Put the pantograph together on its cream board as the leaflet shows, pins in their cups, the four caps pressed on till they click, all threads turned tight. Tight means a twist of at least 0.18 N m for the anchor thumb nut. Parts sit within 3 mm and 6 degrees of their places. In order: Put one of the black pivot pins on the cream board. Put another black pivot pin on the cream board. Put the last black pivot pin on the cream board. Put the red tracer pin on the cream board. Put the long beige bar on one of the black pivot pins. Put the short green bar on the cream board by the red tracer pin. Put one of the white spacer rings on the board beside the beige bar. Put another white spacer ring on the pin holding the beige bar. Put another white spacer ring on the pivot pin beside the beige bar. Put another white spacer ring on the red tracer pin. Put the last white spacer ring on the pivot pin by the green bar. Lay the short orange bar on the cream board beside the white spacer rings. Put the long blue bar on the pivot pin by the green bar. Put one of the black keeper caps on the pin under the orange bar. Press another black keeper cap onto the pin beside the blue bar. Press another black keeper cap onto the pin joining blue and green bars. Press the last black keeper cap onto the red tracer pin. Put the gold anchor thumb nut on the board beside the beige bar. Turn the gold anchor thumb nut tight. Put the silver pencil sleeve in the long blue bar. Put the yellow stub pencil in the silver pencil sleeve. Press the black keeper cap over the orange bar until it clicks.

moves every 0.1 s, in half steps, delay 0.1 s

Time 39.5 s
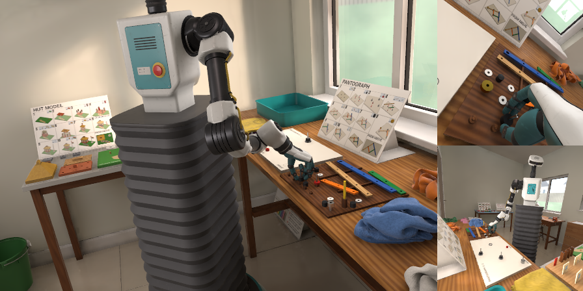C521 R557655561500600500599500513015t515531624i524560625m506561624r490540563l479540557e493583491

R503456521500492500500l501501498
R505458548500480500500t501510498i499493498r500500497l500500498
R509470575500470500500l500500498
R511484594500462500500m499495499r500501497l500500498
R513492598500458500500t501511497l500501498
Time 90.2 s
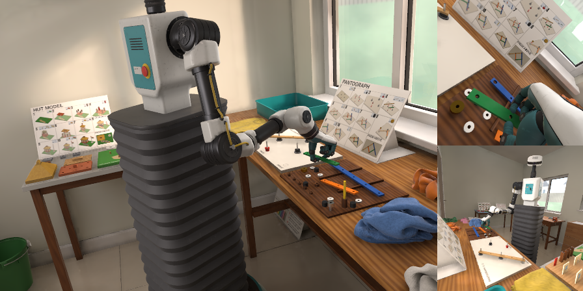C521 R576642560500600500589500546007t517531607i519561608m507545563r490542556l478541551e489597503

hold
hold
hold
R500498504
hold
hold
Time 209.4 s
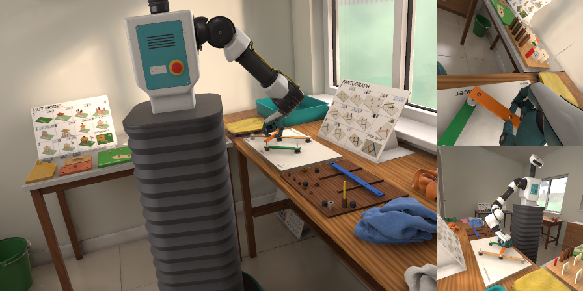C521 R544649658500600500415499552006t518532606i519561608m506545562r490543556l478542551e549581573

R499498498500496500500
hold
hold
R498498501500502500500
hold
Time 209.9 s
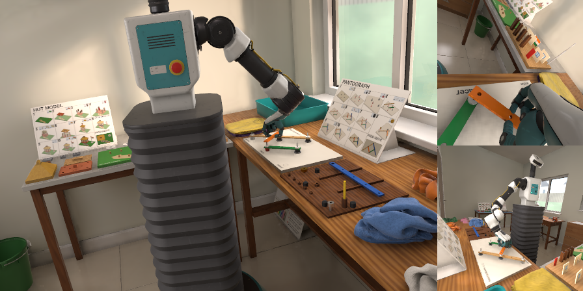C521 R545649658499600500414499551006t518532606i519561608m506545562r490543556l478542551e549581573

R497498499500500500500
hold
hold
R500496500
hold
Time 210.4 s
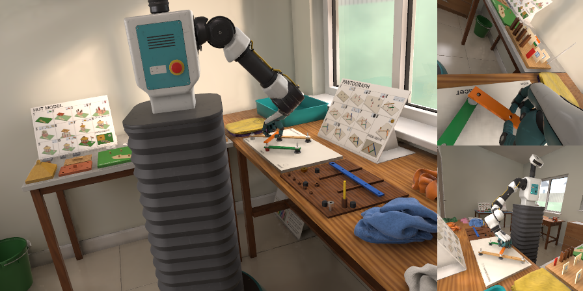C521 R544649658499600501414499551006t518532606i519561608m506545562r490543556l478542551e549581573

hold
hold
R497504499
R495512498
R495516498
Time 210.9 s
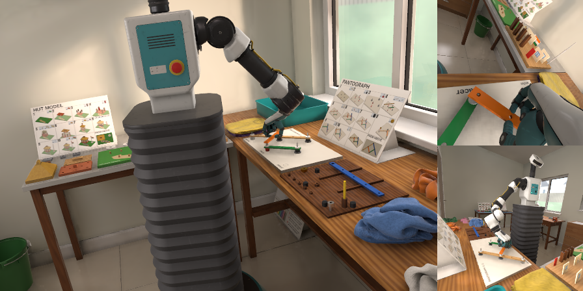C521 R545650658499600500414499551006t518532606i519561608m506545562r490543556l478542551e549581573

R496514500500502500500t501504498i501493497
Rt500501499i500497499
Rt500499500i500501500
R498494501t500497501i500503500
Rt499495500i500505499
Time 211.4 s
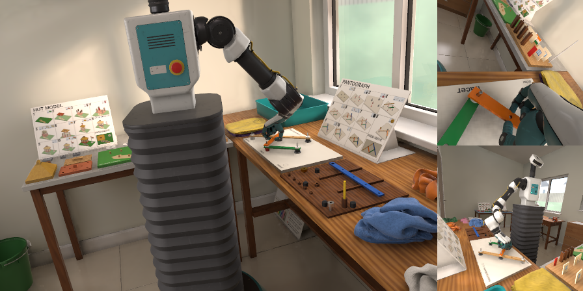C521 R544652658499600500414499552008t519531606i518563609m506545562r490543556l478542551e548582574

Rt499494500i499506499m500499505r500498504l501498503
Rt499497500i499504500m500498507r500499504l500499503
Ri499501500m500499508r500498507l500499504
Rm500500506l500499502
Rm500500505r500500504l501497504
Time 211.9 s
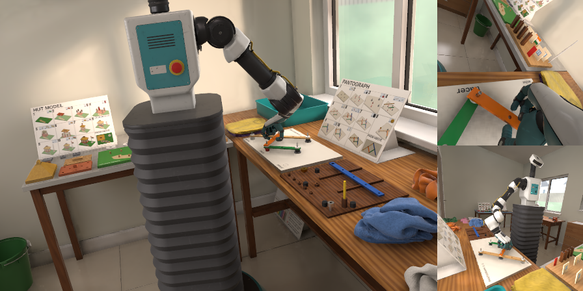C521 R544652658499600500414499552015t518526607i517568608m506543570r490541561l478541555e548582574

R499496498r500500502l501498503
R499492498m500500502r500500502l501499503
R497482499500504500500t499499500i500502500r500500502
R498468501500508500500r500500502
R501462502500518500500l500501501
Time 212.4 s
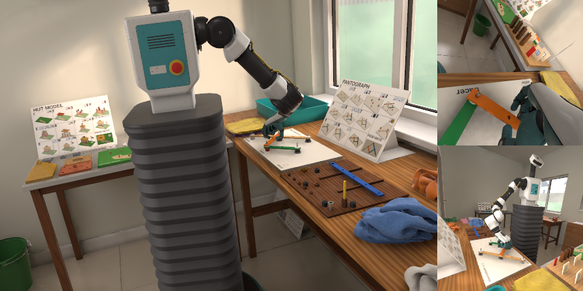C521 R544650658499600500415499553016t517525607i517569608m506543574r490541565l479538559e548582573

R503468507500528500500t500499500
R506480508500538500500
R508486512500542500500
R510490511500542500500
R509492514502542499500
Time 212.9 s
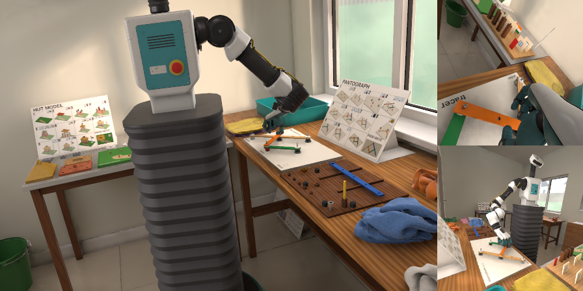C521 R546645660499600500434499575017t517524607i517570608m506543574r490541566l479539559e553579566

R508496512502542499500
R508496512499542498500
R508496512499542498500
R508496512500542500500
R507498510500542500500
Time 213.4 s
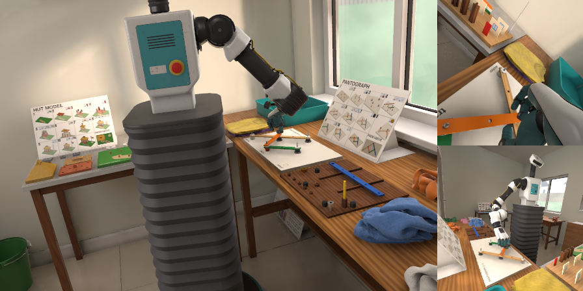C521 R549644663500600500464500593017t517524607i517570608m506543574r490541566l479539559e550581563

R508498512500542500500
R508498512499542498500
R509498514499542498500
R509498514499542498500
R509498514500542500500
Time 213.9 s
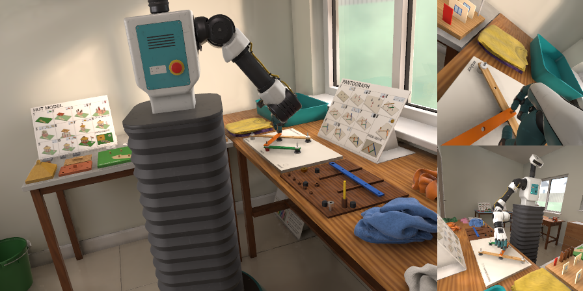C521 R551644666500600500498500600017t517524607i517570608m506543574r490541566l479539559e543586563

R510496513502542499500
R510496513502542499500
R510498513499542498500
R511498515499542498500
R509498514499534498500
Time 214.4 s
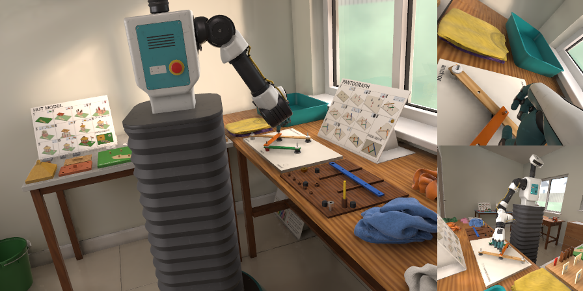C521 R554644668500600500529500596017t517524607i517570608m506543574r490541566l479539559e537590565

R504498509
R502498504500506500500
hold
hold
R497496499
B500500495
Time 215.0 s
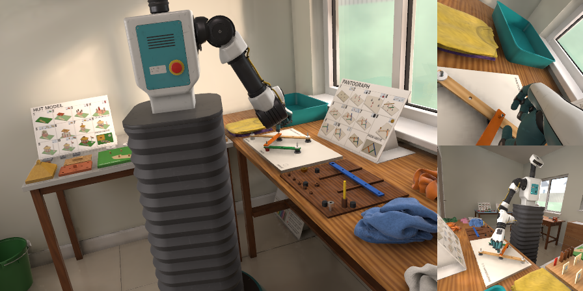C521 R555644670500600500540500592017t517524607i517570608m506543574r490541566l479539559e534592568

B500500485
B500500474
B500500464
B500500454
B500500445
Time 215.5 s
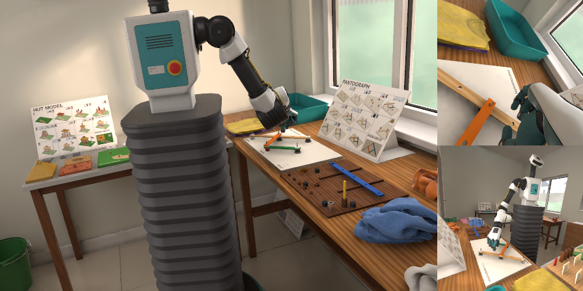C521 R562644663500600500546500589017t517524607i517570608m506543574r490541566l479539559e534592562

B500500436
B500500429
B500500424
B500500420
B500500417
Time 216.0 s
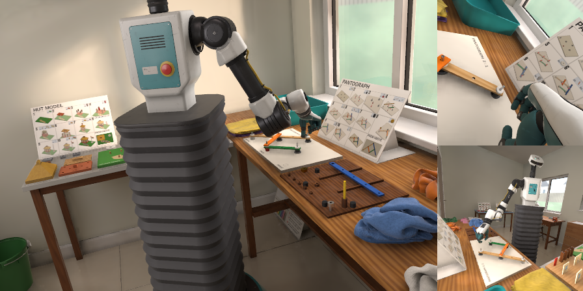C521 R585644630500600500567500574017t517524607i517570608m506543574r490541566l479539559e531592538

B500500416
B500500418
B500500418
B500500422
B500500428
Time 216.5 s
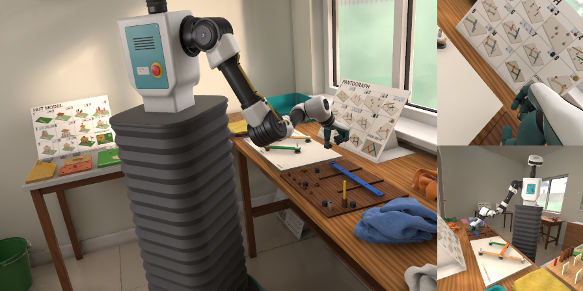C521 R599644592500600500585500553017t517524607i517570608m506543574r490541566l479539559e524592520

B500500434
B500500441
B500500451
B500500460
B500500470
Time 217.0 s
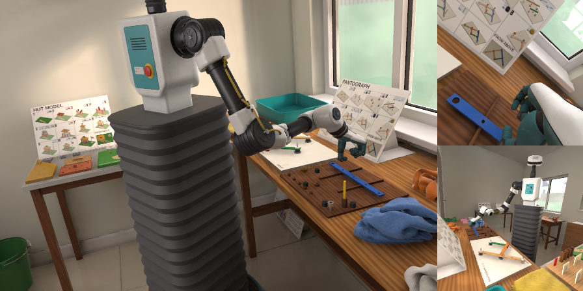C521 R602644555500600500595500531017t517524607i517570608m506543574r490541566l479539559e511592503

B500500480
hold
hold
hold
R499518503 B500500500
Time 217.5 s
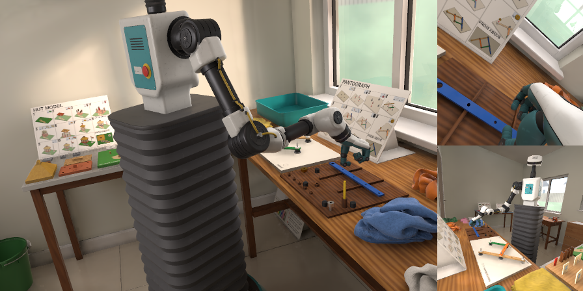C521 R602644548500600500596500527017t517524607i517570608m506543574r490541566l479539559e509592501

R499538503
R497554504500502500500
R498554505
R498548505
R500538504t500505500i500495500
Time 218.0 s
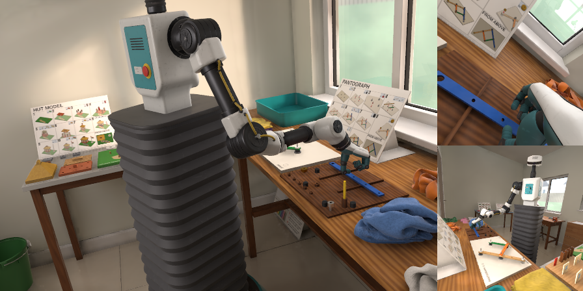C521 R602654549500600500597500526017t517524607i517570608m506543574r490541566l479539559e508594507

R498522501
R500508500i500495500
Ri501495500
R498498501i501495500
Rt501502500i501495500
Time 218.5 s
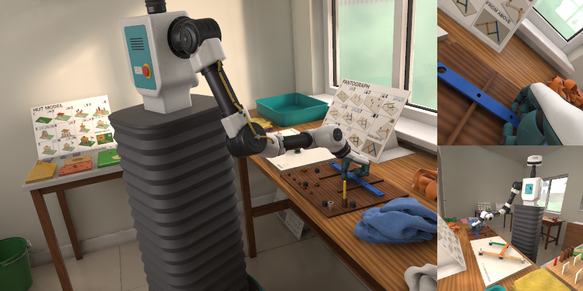C521 R602659549500600500597500526010t517529607i518564608m506543574r490541566l479539559e508594508

Rt501500500i500499500
Rt500502498i500497498m500500499r500500499
Rt500505497i501495497m500500497r500500497l500500497
Rt500507497i501493496
R499490503m500500497r500500497
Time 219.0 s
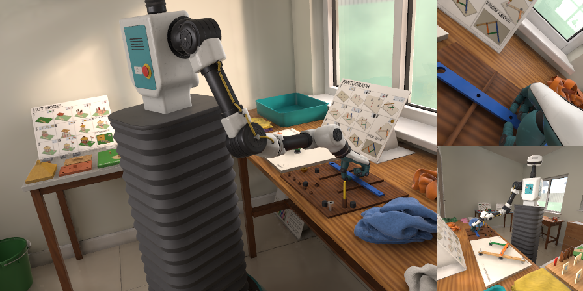C521 R602659549500600500597500526007t518531606i518561608m506544572r490541565l479539558e508594508

R499478503t500507498i501491497m500500497r500500497l501501498
R500464500500492500500m500500497l501501498
R500458500500478500500t501506497m500500497r500500497l501501498
R499456498500466500500i502492496m500500497r500500497l500500498
R498458501500460500500
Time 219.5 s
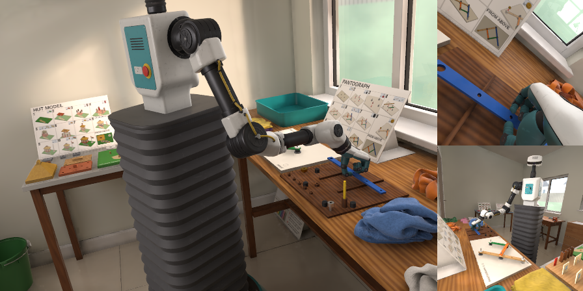C521 R602654549500600500595500531006t517531606i518561608m506544568r490541561l479540555e508593505

R497460504500458500500m500500497r500501497l500500498
R494462507500456500500
R492466511500456500500
R491470513500458500500i501491495m500501498r499501498l500501499
R489474519500460500500
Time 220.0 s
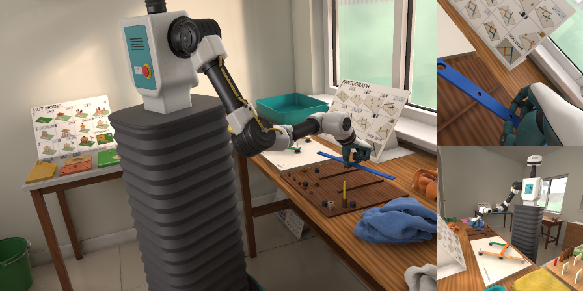C521 R601645550501600500577500564006t518532606i519561609m506544564r491541557l479541552e514587494

R486480522501460502500
R483486524501458502500
R483490524500458500500
R483494524500458500500
R483496526503458501500
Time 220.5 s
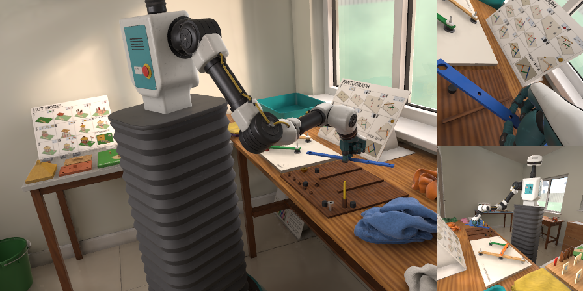C521 R598642555501600500551500586006t518532606i518561608m506545563r490542556l478541551e519584494

R483496526503458501500
R483496524500458500500
R483496524500458500500
R483498524500458500500
R483498526500458500500
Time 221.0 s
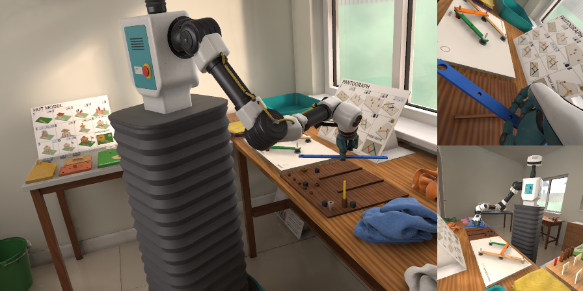C521 R594642560500600501519499598006t518532606i518561608m506545563r490542556l478541551e523584499

R482496526500458500500
R482496526500458500500
R481496525501458502500t499505498r500501500l500500499
R482496526500458500500
R480496527500458500500
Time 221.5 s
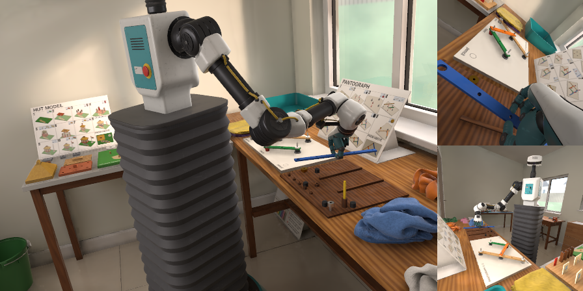C521 R590642566500600501484499599006t518532606i518561608m506545563r490542556l478542551e527585509

R478498528498458501500
R479496530498458501500
R477496531500460500500
R476496533500460500500
R480498527500468500500
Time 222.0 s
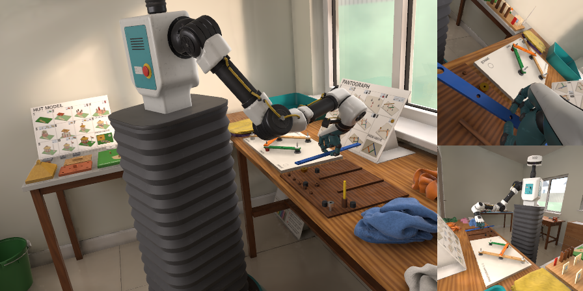C521 R585642573500600501452499588006t517531607i518561608m506545563r490543556l478541551e529586521

R488496517500480500500
hold
hold
hold
hold
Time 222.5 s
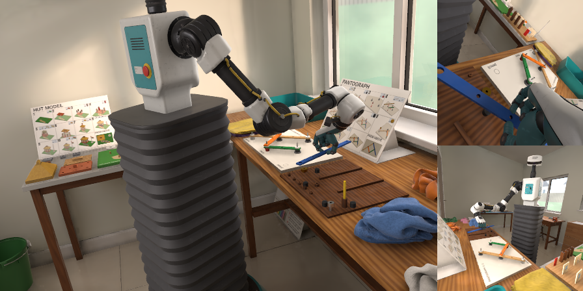C521 R584642576500600501441499581006t517531607i518561608m506545563r490543556l478541551e530586525

hold
R497496499
hold
hold
B500500503
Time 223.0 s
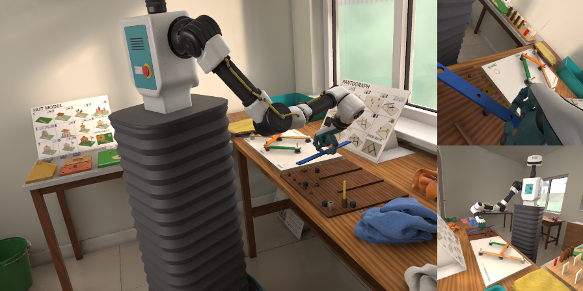C521 R584642576499600501441499581006t517531607i518561608m506545563r490543556l478541551e530586525

B500500515
B500500531
B500500548
B500500560
B500500568
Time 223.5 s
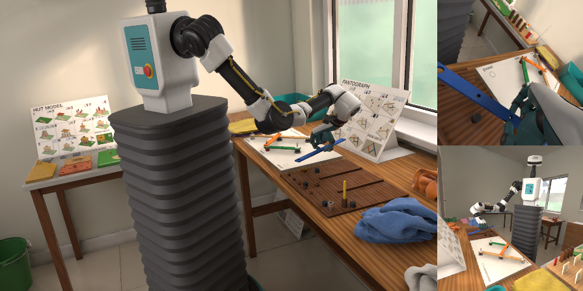C521 R581642589499600501434499575006t517531607i518561608m506545563r490543556l478541551e534586535

B500500571
B500500571
B500500566
B500500556
B500500542
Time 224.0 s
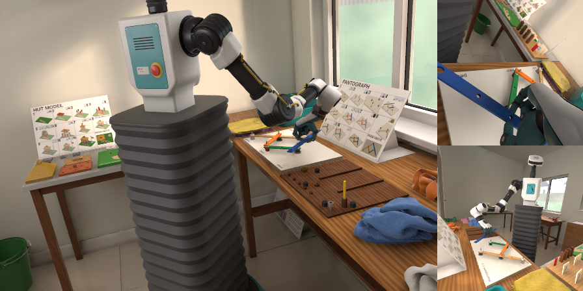C521 R572642617499600501419499558006t517531607i518561608m506545563r490543556l478541551e537586552

B500500525
hold
hold
hold
hold
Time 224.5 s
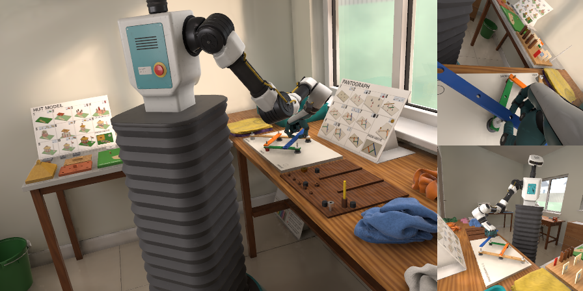C521 R567642627499600500414499551006t517531607i518561608m506545563r490543556l478541551e537586559

hold
R497506499502504499500
R497516499504508498500
R496522497
R497520499
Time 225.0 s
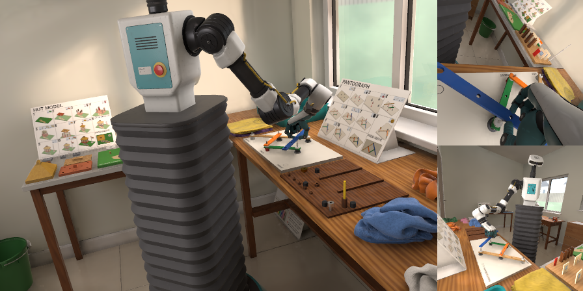C521 R567643627500600502415499553006t517531607i518561608m506545563r490543556l478541551e537586558

R497518499502500499500
R498516501
R497510499
R497504499
hold
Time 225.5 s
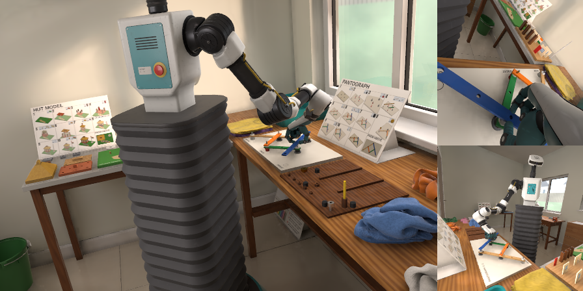C521 R567648627500600503416498554006t517531607i518561608m506545563r490543556l478541551e536587558

hold
hold
R497504499
R497512499
R497514499502500499500
